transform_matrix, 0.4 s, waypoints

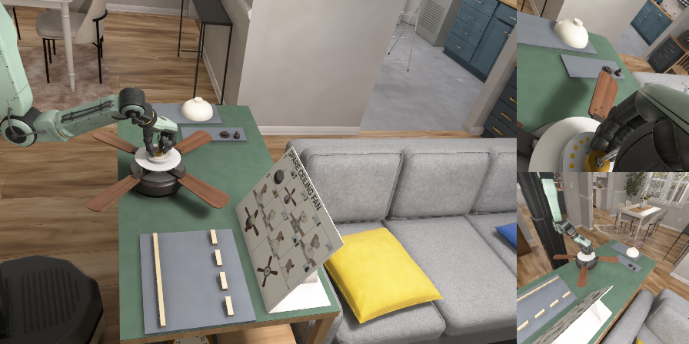R 500 -79 145, -1 0 -100, 88 47 0, 23, tips 18 35 148, 31 77 150, 8 77 149, -14 48 76. Base. Camera 172 -1248 1014, 43 68 -60, 89 -42 16
matrix: -0.473 0.881 -0.005 0.500 0.881 0.473 0.003 -0.079 0.005 -0.004 -1.000 0.145; gripper: 0.023; thumb: 0.018 0.035 0.148; index: 0.031 0.077 0.150; middle: 0.008 0.077 0.149; ring: -0.014 0.048 0.076
base: 0.000 0.000 0.000

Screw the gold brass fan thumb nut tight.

matrix: 0.080 0.997 -0.005 0.500 0.997 -0.080 -0.003 -0.078 -0.003 -0.004 -1.000 0.146; gripper: 0.008; thumb: 0.022 0.051 0.143; index: 0.029 0.068 0.148; middle: 0.008 0.070 0.147; ring: -0.014 0.050 0.071
